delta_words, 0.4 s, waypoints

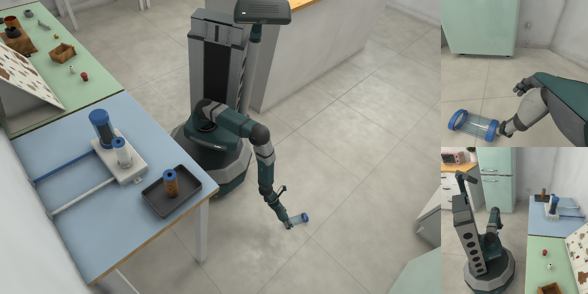R 456 1409 623, 54 84 11, 19 0 -98, 80, tips 15 -1 125, 21 94 125, 4 94 126. Base. Camera 1566, 4 78 62, 100 -6 0

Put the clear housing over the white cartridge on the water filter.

R right 31 down 36 away 16 ccw 3 close 8t500504500i500495500m500497500 B500500500
